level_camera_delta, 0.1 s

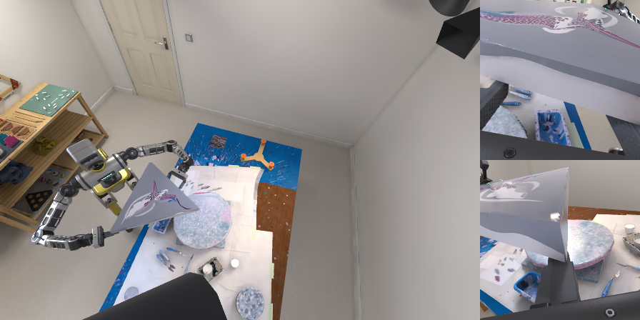R -642 1369 355, 92 15 37, 39 -8 -92, 0. L -373 1370 670, -47 23 -85, -87 7 49, 110. Base. Camera 2489, 6 83 55, 100 -7 0

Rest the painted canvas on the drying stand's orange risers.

R499499500500500500501 L500499500500500500501 B497500490
